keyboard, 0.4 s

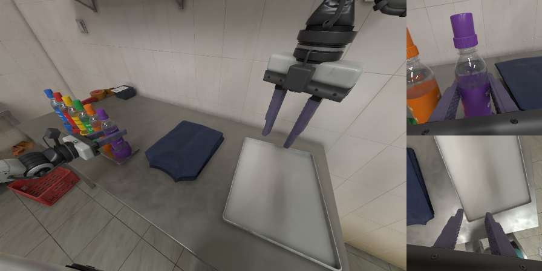R 180 211 249, 0 100 0, 63 0 -77, 44. L -373 369 473, 47 17 86, 88 0 -48, 51. Base. Head 14 40. Camera 505, 0 64 76, 100 0 0

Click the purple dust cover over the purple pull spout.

L> f3 x4
